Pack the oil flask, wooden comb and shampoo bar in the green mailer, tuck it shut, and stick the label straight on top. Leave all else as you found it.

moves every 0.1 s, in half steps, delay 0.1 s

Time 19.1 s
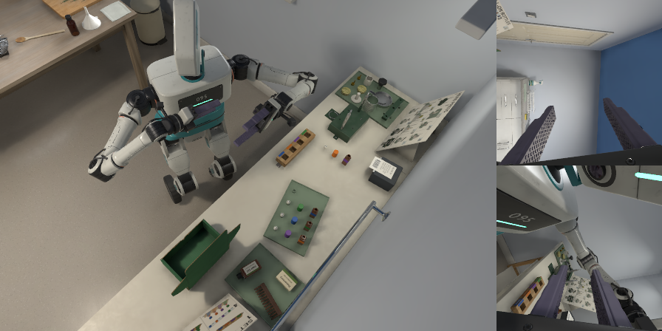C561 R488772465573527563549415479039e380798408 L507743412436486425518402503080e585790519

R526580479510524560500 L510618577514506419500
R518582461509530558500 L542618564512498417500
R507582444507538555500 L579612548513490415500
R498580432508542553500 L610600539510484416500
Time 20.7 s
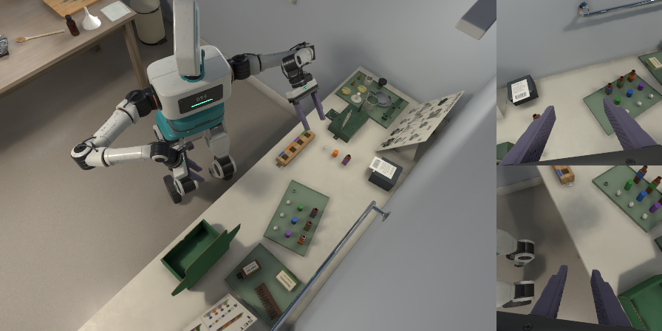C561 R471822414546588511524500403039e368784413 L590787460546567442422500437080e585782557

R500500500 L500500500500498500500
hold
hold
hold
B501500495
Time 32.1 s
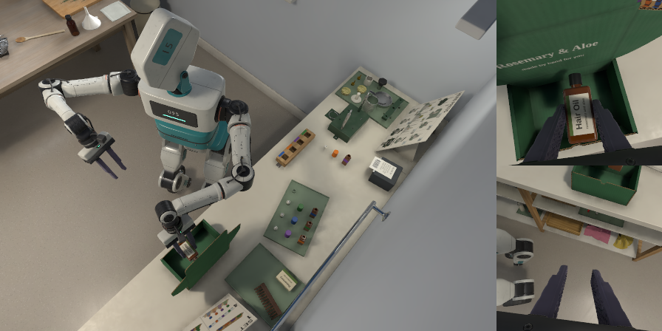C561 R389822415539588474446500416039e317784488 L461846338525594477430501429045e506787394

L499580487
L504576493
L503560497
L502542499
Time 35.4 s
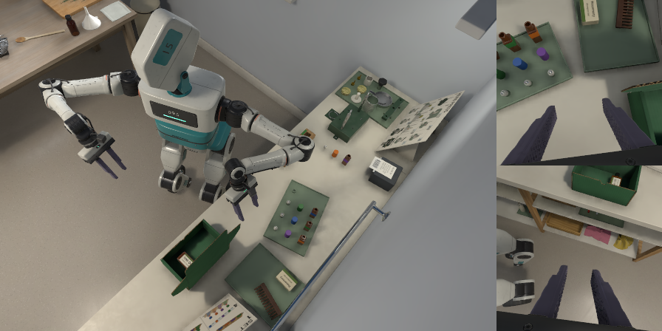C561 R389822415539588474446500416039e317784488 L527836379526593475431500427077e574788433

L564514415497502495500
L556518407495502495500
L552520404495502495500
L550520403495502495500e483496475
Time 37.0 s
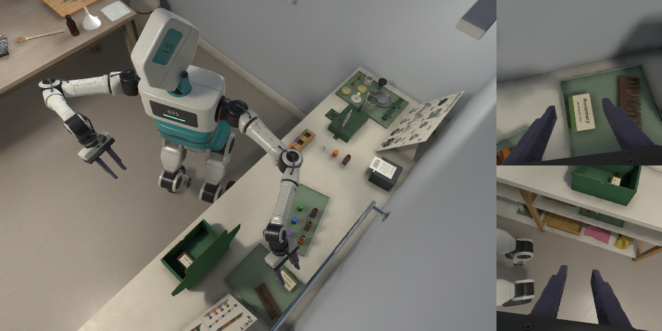C561 R389822415539588474446500416039e317784488 L563848320532588466427500431077e560790415

L500508498
L503518497
L503536495500498500500
L506550493
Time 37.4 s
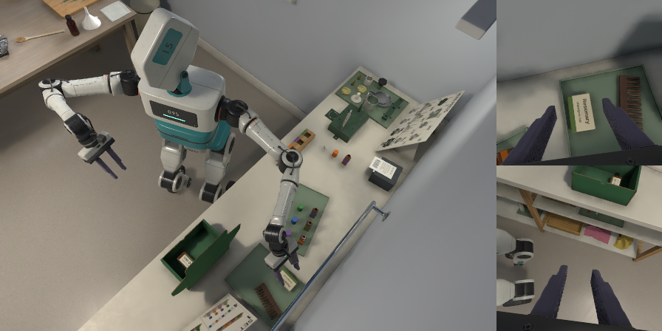C561 R389822415539588474446500416039e317784488 L563851319532588466427500431077e559791415

L506554493
L505552495
L500548498
L500542500
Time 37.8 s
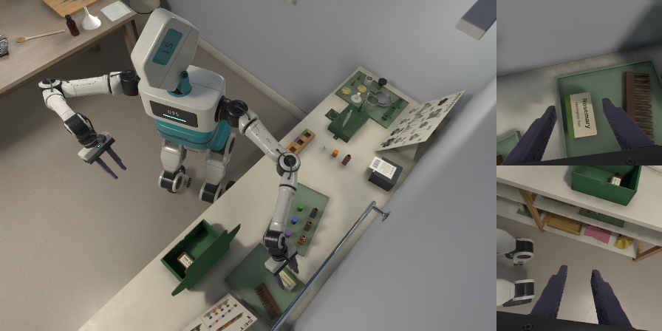C561 R389822415539588474446500416039e317784488 L564862318533588467428500431077e558795413

L500532500
L500522500
L500512500e497496495
hold
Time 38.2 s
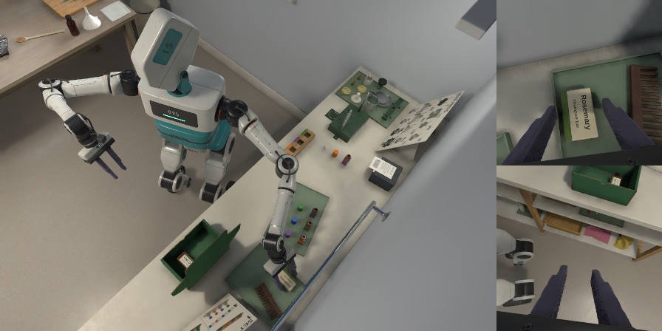C561 R389822415539588474446500416039e317784488 L564869318533588467428500431077e557796413

hold
L500498500500500500463
hold
hold
hold
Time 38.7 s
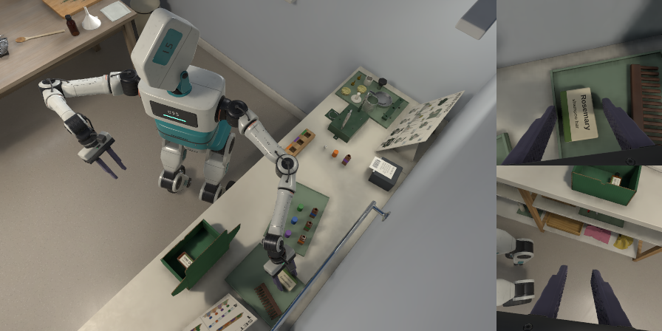C561 R389822415539588474446500416039e317784488 L564869318533588466428500431076e557796413

hold
hold
hold
L500494502
L500482502
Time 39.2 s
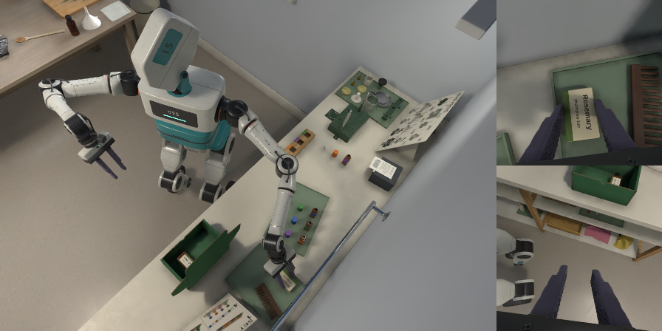C561 R389822415539588475446500416039e317784488 L564868318533588466428500431051e557796413

L497464503
L495450505
L494434507
L492426508
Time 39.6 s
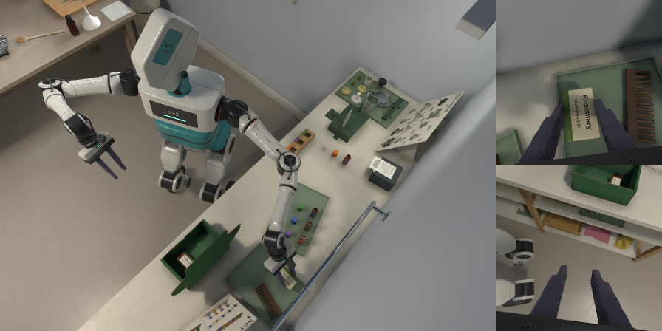C561 R389822415539588475446500416039e317784488 L563858319533588466428500431051e559792415

L492432508
L494444507
L495462503
L498478501
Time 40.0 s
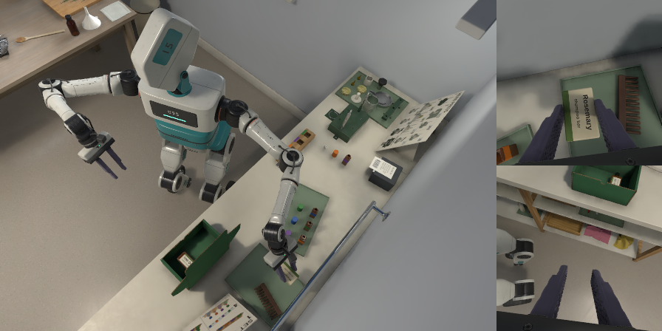C561 R389822415539588475446500416039e317784488 L562845320533588466428500431051e560789415

L498488500
hold
L500500500
hold
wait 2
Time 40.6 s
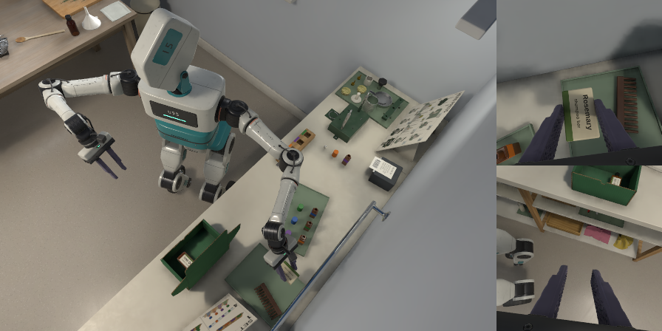C561 R389822415539588474446500416039e317784488 L562844320533588466428500431051e560788415

L494498509
L487496521
L474492539501500502500
L463490557503498503500
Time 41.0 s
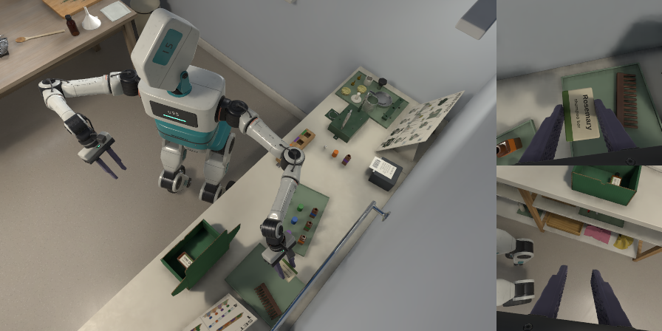C561 R389822415539588475446500416039e317784488 L558843325532589466428500431051e563788418

L453488573503498503500
L445486583503498503500
L441484591505496503500
L441484591505496503500
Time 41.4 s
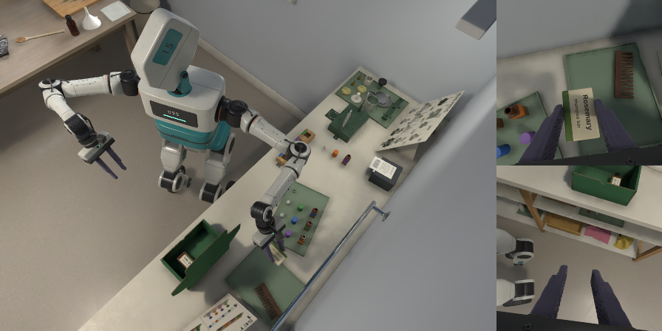C561 R389822415539588475446500416039e317784488 L549841340531589468429500430051e568788424

L441486591505498505500
L440486592505498505500
L440486592505496503500
L439486590507496504500e498492500
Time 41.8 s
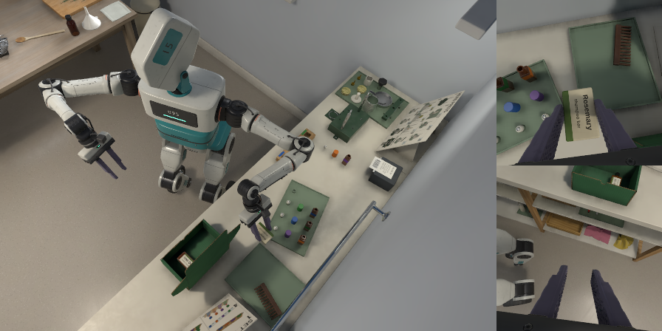C561 R389822415539588475446500416039e317784488 L534837363529591471431499428051e572788429

L434488585e492490490
L427490579505498503500e483486477
L413498559
L404506532
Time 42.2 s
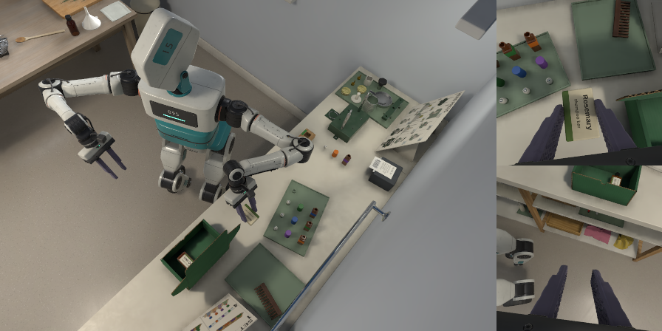C561 R389822415539588474446500416039e317784488 L520835378528592473432499427051e570786427

L402514495
L409516461e423482430
L419520435501500502500e425476443
L431518421
